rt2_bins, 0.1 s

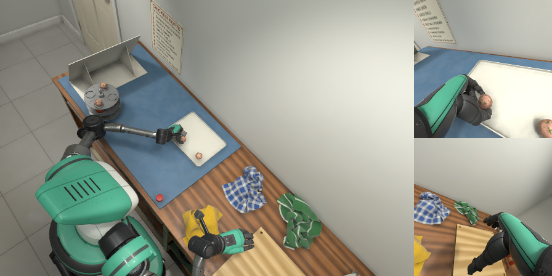R 378 -387 304, 21 -11 -97, 88 -41 24, 96, tips 15 -12 123, 21 106 124, 4 106 125, -13 107 122, -28 104 102. L 610 172 40, 30 -31 -90, -70 -71 1, 19, tips 15 -23 124, 15 -71 125, 6 -44 73, -10 -40 65, -21 -39 59. Base. Camera 67 -382 1354, 42 31 -85, 74 -66 13

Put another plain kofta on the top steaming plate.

0 128 128 128 128 128 128 0 128 128 128 128 128 128 128 128 128 128 128 128 128 128 128 128 128 128 128 128 128 244 127 127 128 128 129 128 128 128 127 128 128 127 128 127 127 128 128 128
